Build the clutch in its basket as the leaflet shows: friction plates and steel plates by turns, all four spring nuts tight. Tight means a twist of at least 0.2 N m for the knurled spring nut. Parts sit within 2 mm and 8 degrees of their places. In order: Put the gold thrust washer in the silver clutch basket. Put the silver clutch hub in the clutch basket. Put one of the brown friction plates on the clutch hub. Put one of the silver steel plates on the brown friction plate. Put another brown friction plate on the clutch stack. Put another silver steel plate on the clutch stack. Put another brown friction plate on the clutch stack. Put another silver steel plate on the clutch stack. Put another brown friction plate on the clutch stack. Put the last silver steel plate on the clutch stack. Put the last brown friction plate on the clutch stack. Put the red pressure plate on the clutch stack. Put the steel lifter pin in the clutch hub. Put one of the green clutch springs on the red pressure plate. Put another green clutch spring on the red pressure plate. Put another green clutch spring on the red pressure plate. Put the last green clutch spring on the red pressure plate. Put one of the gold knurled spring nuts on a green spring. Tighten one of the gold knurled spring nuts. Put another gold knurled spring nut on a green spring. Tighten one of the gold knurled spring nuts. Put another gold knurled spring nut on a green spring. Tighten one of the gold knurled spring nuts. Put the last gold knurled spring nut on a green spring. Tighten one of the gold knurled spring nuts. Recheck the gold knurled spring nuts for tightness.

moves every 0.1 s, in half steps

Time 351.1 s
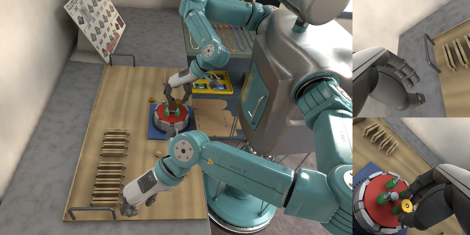C546 R514648413502600502400502508023t513527624i524566625m507565625e524588481 L491645312500600500589500546021t515471625i523436626m507435626e579587291

R499502498500472500500t502501499
R499502498499426498500e504494569
R500502500497396497500t501502500
R502502499496386495500t500501500
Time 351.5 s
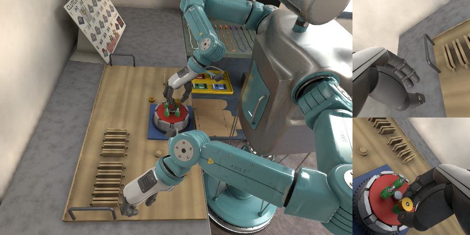C546 R514648413502600503407503464021t515528624i524567625m506561623e525587492 L491645313500600499589500546021t515471625i523436626m507435626e579587291

R499502496497392497500t499500500m501505501e516508577
R500502497497402497500m501505501e515494554
R500498500497410497500
R498496501497416497500m500499500
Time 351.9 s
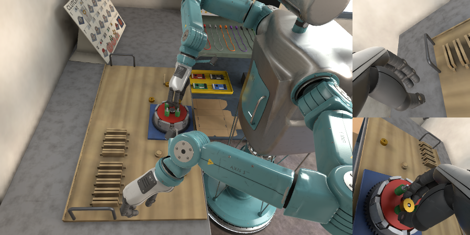C546 R515648413502600504456504410023t514528624i524566625m507567625e528588505 L491645312500600500589500546021t515471625i523436626m507435626e579587291

R497498500496418495500t500499500m500499500
R497500497497416497500t501502501i500497501m500498501e491560489
R499500498497408497500i500496500m500496501e488578469
R501502502497406497500t501500501i500495500
